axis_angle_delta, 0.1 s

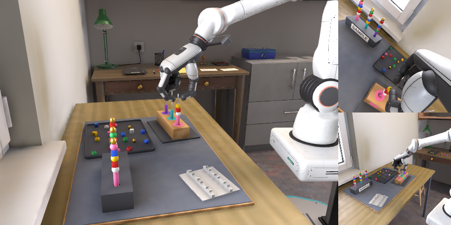R 576 46 140, 1 0 -100, 94 33 1, 7, tips 24 46 155, 25 87 157, 9 62 96, -14 59 84, -31 57 76. Base. Camera 623 981 427, -2 -94 -33, -100 2 0

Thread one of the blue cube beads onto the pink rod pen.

position: 0.6 -0.2 3.4; rotation: -0.01 0.99 0.16 0.1; gripper: 0.7; thumb: 0.0 0.0 0.0; index: 0.0 0.0 0.0; middle: -0.1 0.0 0.3; ring: 0.0 0.0 0.6; little: 0.1 -0.1 0.6
base: 0.0 0.0 0.0
